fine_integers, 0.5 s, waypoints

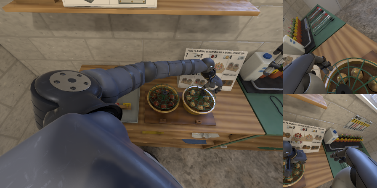R 554 -27 539, 0 0 -100, 100 0 0, 96, tips 15 -12 123, 21 106 124, 4 106 125, -13 107 122, -28 104 102. L 680 50 171, 0 0 -100, -68 73 0, 54, tips 12 -10 124, 24 -80 125, 7 -79 125, -10 -41 65, -22 -39 59. Base. Head 46 57. Camera 99 51 762, 37 39 -84, 72 -69 0
55378,-2734,53886,22214,22211,-19,9600,1496,-1196,12309,2111,10564,12424,396,10618,12530,-1254,10668,12163,-2815,10435,10223,67989,5049,17132,11455,-29217,-39,5444,1166,-1010,12448,2366,-7996,12546,669,-7912,12547,-1028,-4141,6475,-2177,-3909,5923,0,0,0,8110,9999

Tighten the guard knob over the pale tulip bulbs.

55333,-2802,53905,22214,22215,-6,9600,1493,-1193,12310,2112,10562,12425,393,10616,12531,-1256,10666,12164,-2816,10434,10224,67344,3705,17126,17924,-25758,28,4804,1900,-1621,12464,2362,-8014,12526,673,-7914,12547,-1029,-4042,6522,-2164,-3933,5899,13,0,-10,8092,9999
